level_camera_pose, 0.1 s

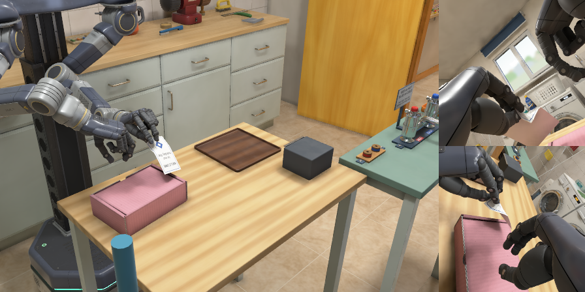R -262 576 988, 14 99 4, 96 -14 25, 21, tips 15 29 125, 24 65 126, 6 64 125, -9 41 66, -21 39 59. L -183 576 1085, 68 43 -60, -32 90 29, 0, tips 15 -42 124, 24 -48 125, 6 -50 125, -10 -43 56, -22 -42 51. Base. Camera 741, 0 48 88, 100 -1 0
R435644497514599504596486525021t500500500i500500500m500500500r500500500l500500500 L454644521568543440468590529000t500500500i500500500m500500500r500500500l500500500 B500500500

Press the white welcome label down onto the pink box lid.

L446645511567543440468590529000t505488496i497508496m499506497l501501500
